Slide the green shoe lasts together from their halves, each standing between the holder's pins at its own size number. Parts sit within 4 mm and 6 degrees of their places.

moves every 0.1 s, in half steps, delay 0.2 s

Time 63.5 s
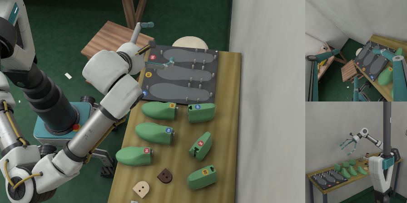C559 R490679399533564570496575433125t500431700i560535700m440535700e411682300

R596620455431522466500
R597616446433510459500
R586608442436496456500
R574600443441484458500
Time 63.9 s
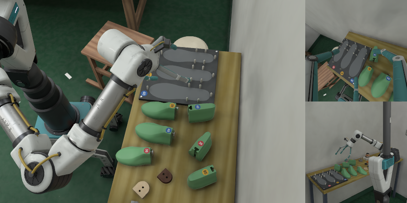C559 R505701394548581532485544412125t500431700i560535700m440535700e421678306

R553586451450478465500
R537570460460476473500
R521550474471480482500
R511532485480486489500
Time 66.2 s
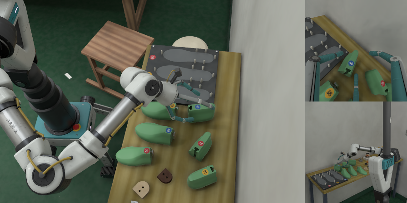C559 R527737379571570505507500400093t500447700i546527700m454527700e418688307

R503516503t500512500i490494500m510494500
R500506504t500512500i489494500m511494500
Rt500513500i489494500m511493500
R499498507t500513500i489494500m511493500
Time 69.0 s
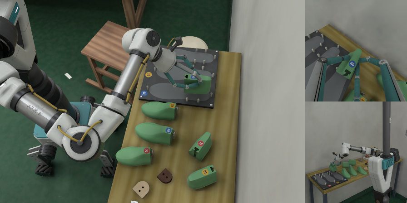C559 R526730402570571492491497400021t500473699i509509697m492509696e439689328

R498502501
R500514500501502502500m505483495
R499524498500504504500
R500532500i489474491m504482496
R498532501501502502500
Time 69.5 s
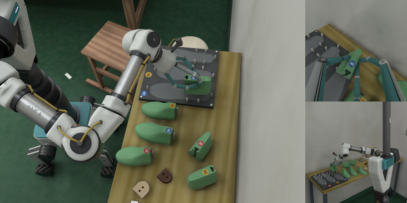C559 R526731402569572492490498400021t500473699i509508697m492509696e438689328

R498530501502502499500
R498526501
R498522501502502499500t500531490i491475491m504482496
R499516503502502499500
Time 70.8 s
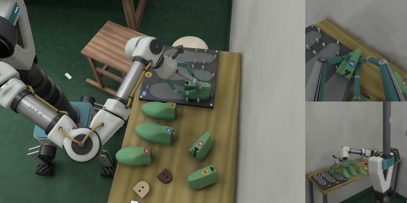C559 R527740402568572491488499401022t500472699i509508697m493509697e437694329

R491412493t500498500m498500500
R477392482499502498500t500498500i503501500m498501500
R450410454499508498500t500492500i513506501m487506501
R420446423500514496500t500487500i520510501m479510501
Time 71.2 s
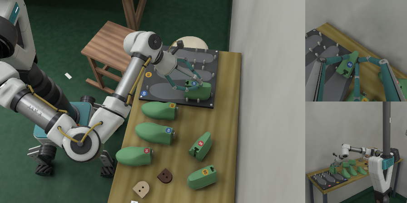C559 R526731401569572491488499401026t500469699i511509697m490509698e438691328

R397484400500518494500t500484500i522511501m476511501
R389500391500520494500t500483500i519510501m479510501
R386508390498520494500t500483500i517509501m482509501
R387508392498520494500t500483500i516509500m484508500
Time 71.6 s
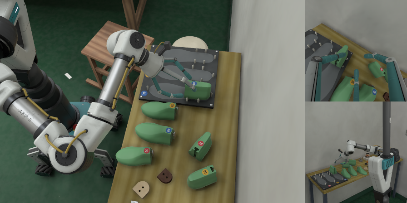C559 R514722388570570486481500402072t500452699i534520699m466521699e432686319

R390508394498520494500t500484500i515509500m485508500
R398506402498518494500t500488500i512507500m488507500
R416506420498514496500t500495500
R439504443t500501500i503502500
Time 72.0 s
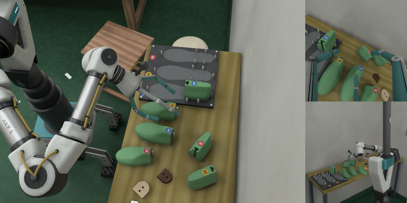C559 R496724369571567478470500405119t500429699i555532700m445532700e416684304

R463502470t500503500
Rt500504500
R495498498
hold
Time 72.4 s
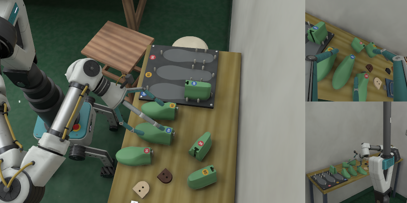C559 R486725360570566475466500406126t500429699i559535700m441534700e403681296

hold
R499496503
R503508501t500506500i496497500m504498500
R508528499t500511500i491494500m509495500
R514554496t500512500i490494500m509494500
R519574494t500512500i490494500m510494500
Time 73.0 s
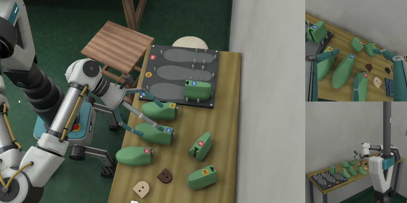C559 R486725359570566474466500406122t500433699i559534700m441534700e403681295

R521580493t500512500i490494500m510494500
R519574494t500512500i490494500m510494500
R513560495t500512500i489494500m510494500
R510540498t500512500i489494500m510494500
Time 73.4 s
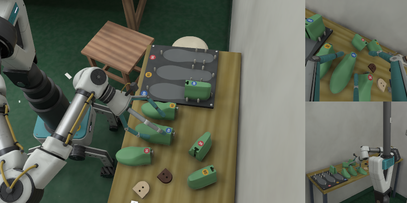C559 R489735358570567474466500406090t500450699i545526700m455526700e401685296

R504524500t500512500i489494500m511494500
R503510503t500512500i489494500m511494500
R502504504501500502500t500499500i489494500m500499500
R502502504i489494500
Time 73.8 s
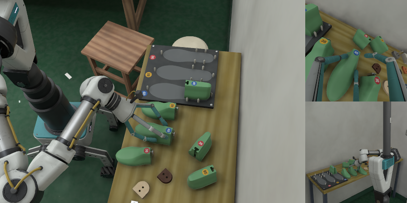C559 R491744357570566474466500406060t500464700i531518700m468520700e401688296

Ri489494500
R500498506t500502500i498499500m500496500
R499498507t500514497i489494495m515488496
Rt500525494i477487489m529480491
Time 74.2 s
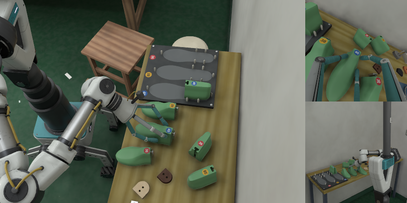C559 R491745357570567474466500406048t500463700i517510700m471520700e401689297

Rt500532490i470482484m534477486
Ri474481486m519483492
Rt500534490i474476485m510484495
Rt500533490i477474486m508484496
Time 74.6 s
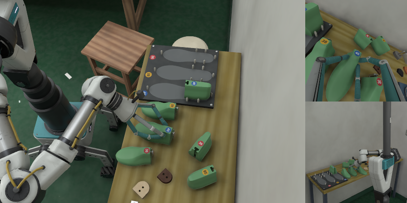C559 R492745358570567475466500406025t500469698i508509696m492512695e402689297

Rt500531491i479473486
R498498501i480472486m508483495
Ri481471486
Rm507485496
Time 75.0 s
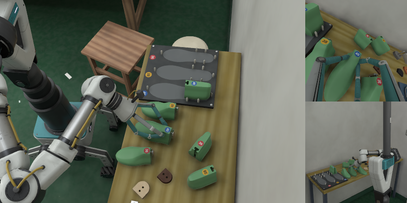C559 R492745358570567475466500406023t500469698i505509696m493511695e402689297

R498496501i483470486m506485496
R498480501
R498456501500498500500i484469487m505487497
R501416502500494504500t501530491i488470488m501489498
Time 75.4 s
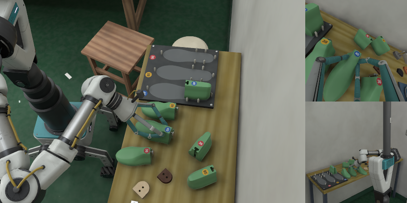C559 R492744358570567475466500406023t500468699i505508696m493510695e402689297

R503382507501488508500t501533490i487467487m506488497e502442488
R510366533502484514500
R515372561501480519500i489467487m509489495
R523404601500478520500
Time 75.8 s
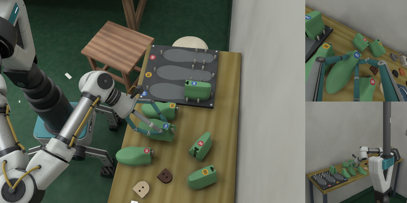C559 R492735358569569476468499405024t500468699i502508695m489509697e402684296

R531442626500478520500
R535476644500478520500
R536494647498480520500m507488495
R536502646497480519500
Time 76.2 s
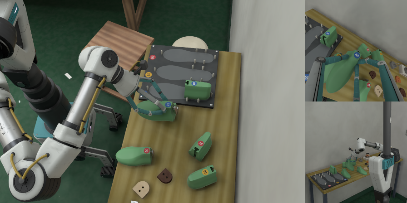C559 R495719372563576484480496402023t500468699i502507695m489509697e416679303

R534504636498482516500
R525502611
R516500580500492504500t501534489i490468488
R506498545
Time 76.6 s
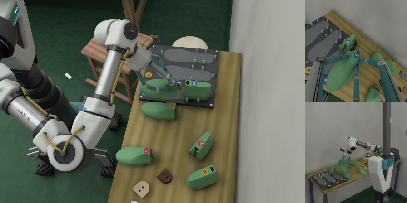C559 R501719396556582490492493401023t500467699i502507695m489508697e436681321

R502496521
R499496507
R499496503503500501500
hold
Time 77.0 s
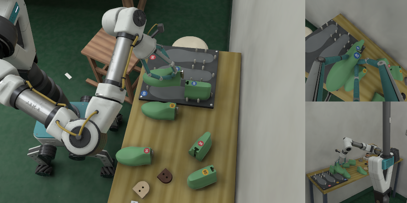C559 R503720406554583491495493400023t500467699i502507695m489508697e442681329

hold
hold
R509502501497502503500
R519512499496504506500t501535489i490469488m507488495
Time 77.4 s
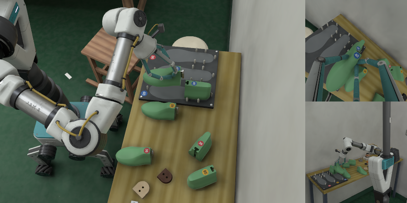C559 R504720406554584492495494400023t500467699i502507695m489508697e441682329

R525520498496506506500
R521522498497504503500
R511522500
R504520500
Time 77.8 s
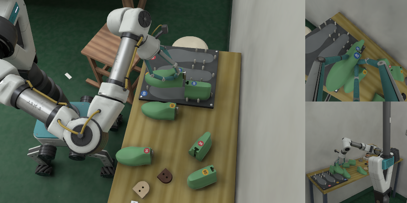C559 R506722405552585489493492401023t500467699i502507695m488508697e442682331

R501522502
R501524502
R503526501t501535489i491469489m506487496
R506534500
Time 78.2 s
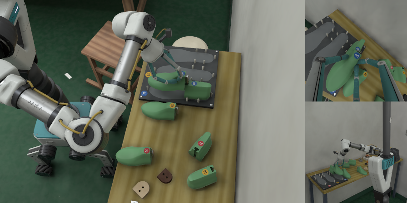C559 R508727405552585488493491401023t500467699i502507695m488508697e442683331

R508542499503502501500
R508552499503504501500t500533491i481482488m523485488
R507564497
R507572495
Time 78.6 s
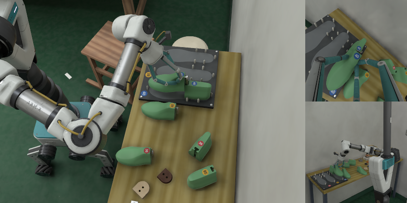C559 R508729405552584489493492401023t500468698i501508694m489509696e441685331

R503578492m518481490
R503584488
R508576488t500529493
hold
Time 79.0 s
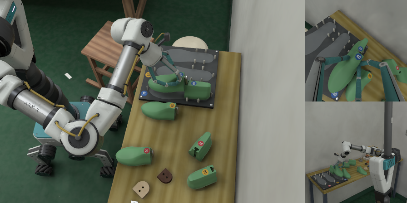C559 R507732406554584491492495400027t500471696i500515693m493515694e440687330

Rm517479493
hold
R519564488
hold
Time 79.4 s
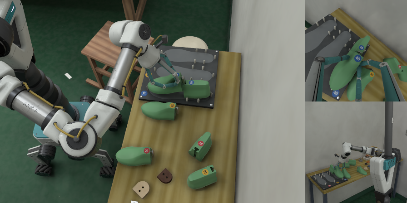C559 R506733406554584492492495400028t500470696i501515694m494515692e440688329

R521556487494500511500
R522540486495500519500
R523514488498500525500
R519486490501500528500
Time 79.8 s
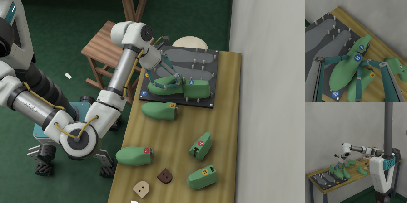C559 R507736406552585491492495400027t500469697i501514695m494514693e439689330

R520474491502502525500
R521468493502502521500
R514470496502502514500m519482490
hold
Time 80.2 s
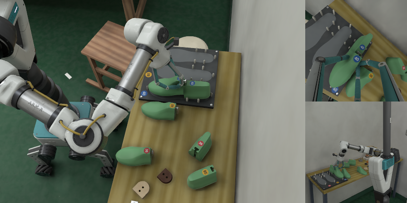C559 R509735405538592493493495400025t500470698i500512695m492512695e442687332

hold
Rm518482490
R497492503
hold
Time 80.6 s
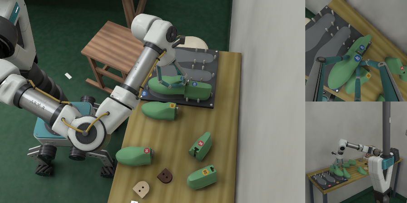C559 R510733404533594493493495400024t500470698i499512695m493512695e443685333

hold
R499504503
R503514503
R505524502
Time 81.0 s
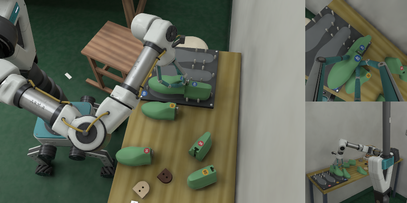C559 R510733404534594493493495400024t500470698i499511695m492511695e444685334

R509526501
R512532497
R511538495
R510546493
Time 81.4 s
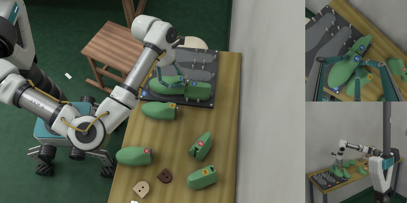C559 R510735405534594493494495400024t500469698i499511694m492511695e443686334

R510552493
R512556493
R510554493
R510554493
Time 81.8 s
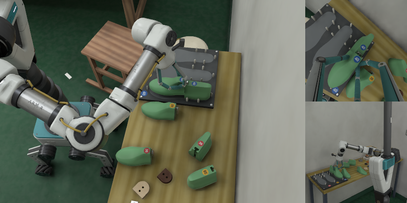C559 R510738405534594494494496400025t500469698i498512694m491511695e443687334

R510550493
R510544493
hold
hold
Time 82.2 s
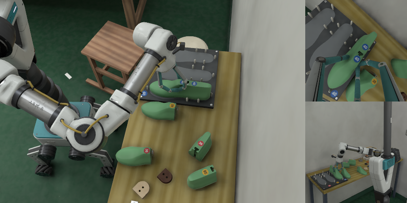C559 R510742405534594494494496400025t500469698i498512694m491512695e442689334

hold
hold
R504522494
R500510496
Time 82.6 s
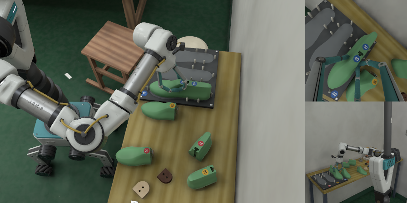C559 R510742405534594494494496400025t500469698i498512693m491511694e442689334

R497500497
R492490497498500501500
R490488498498500501500i483478489
R493488499
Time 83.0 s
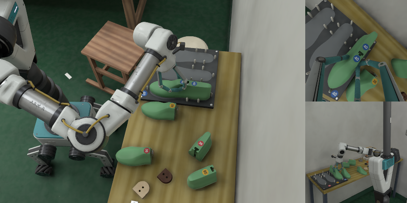C559 R510742406534594494494495400025t500469698i499511694m492511695e442689334

R494496500
R494504502
hold
hold
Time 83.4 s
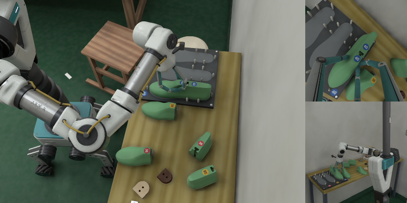C559 R510742405533594493494495400024t500470698i499511694m492511696e442688333

R496504502
hold
hold
hold
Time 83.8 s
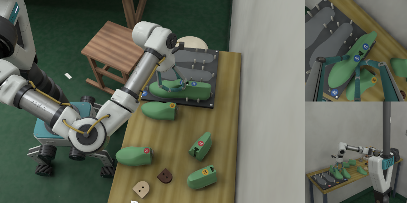C559 R509742405534594493494495400024t500469698i499511694m492511695e442688334

R497500499500500500500t500525493i486486492m514486493
R497492499t500501500i513502503m489500502
R497474499t500473502i543519507m460517505
R500448500t500463501i555526505m453521505
R499414498502502499500t500468499i546519500m462520500
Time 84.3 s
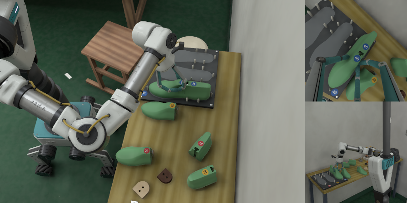C559 R509742405534594493494494400029t500467699i505512696m487512696e442688334

R502394488500508500500t500488499i521506498m484509498
R506400463503528501500m495503499e508436488
R510424437503550503500e502428480
R513460423506570504500e496434476
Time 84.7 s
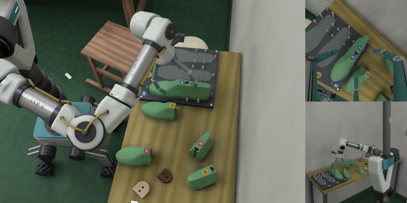C559 R510728404534594492492495400124t500431699i559534699m441534699e444683333

R514486420506580504500e492442477
R514502425507584501500e494464485
R516506426507586501500e495470487
R514510425508586499500e495478487
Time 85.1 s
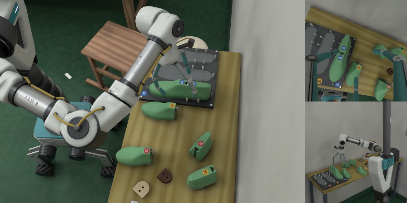C559 R512722391527595484455498411124t500431699i559534699m441534699e444672330

R516508424508586499500e492486486
R514510425507584497500e493486488
R516508424507584497500e493484490
R515510422505586496500
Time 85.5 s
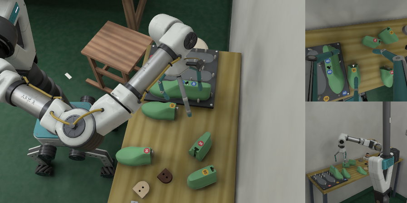C559 R514724378517596478418501443124t500431699i559534699m441534699e443667328

R515510422507586495500
R513510423505586496500
R513510423506586493500
R513510423503586492500
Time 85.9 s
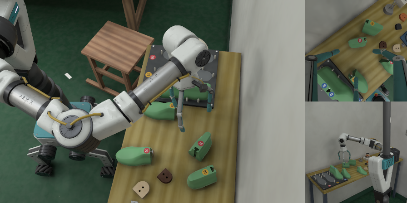C559 R516726364507597475401505488124t500431699i559534699m441534699e442666326

R513510423503584492500
R512508421501584493500
R512508421501584491500
R512508421499586492500
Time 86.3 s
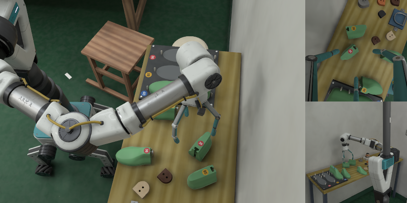C559 R518728351499597476407508536124t500431699i559534699m441534699e441667325

R514510420498586490500
R516510415499584492500
R516512411497576493500
R512510417498556494500
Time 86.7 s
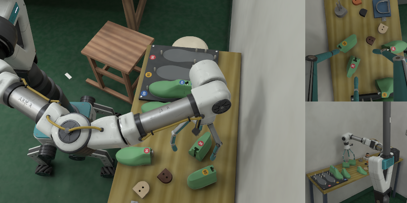C559 R520730338492597479436511576124t500431699i559534699m441534699e441667325

R508508431498534494500
R504502457498516496500
hold
hold
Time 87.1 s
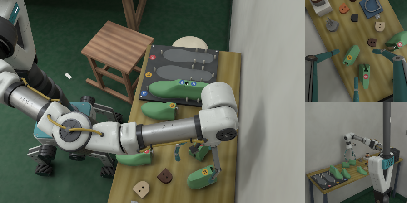C559 R522732325488598481463513592124t500431699i559534699m441534699e441667326

hold
hold
R497504499t500506500i495497500m505497500
R498512496t500512500i490494500m510494500
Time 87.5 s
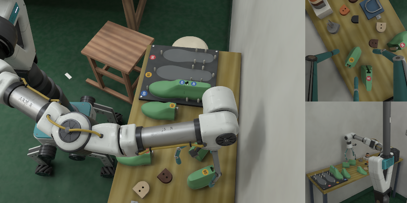C559 R522732323489598481464514592124t500431699i559534699m441534699e441667326

R497526493t500513500i489494500m510494500
R497536493498502501500t500513500i489494500m510494500
R495546493t500512500i489494500m510494500
R496550495t500512500i490494500m510494500
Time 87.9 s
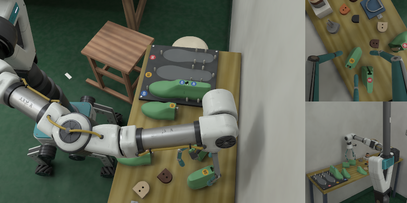C559 R522735322489598481464514592099t500445699i549528699m451528699e441668326

R497542497t500512500i490494500m510494500
R497530499t500512500i490494500m510494500
R497516499t500512500i490494500m510494500
Rt500512500i490494500m510494500
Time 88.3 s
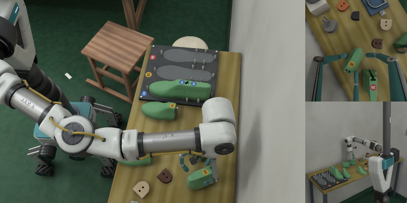C559 R522743321488597481465514593067t500462699i535520699m464521699e441671326

R497498499t500512500i490494500m510494500
R497496499t500512500i490494500m510494500
R499496498t500499500i490494500m511493500
Rt500505498i496497498m505495498
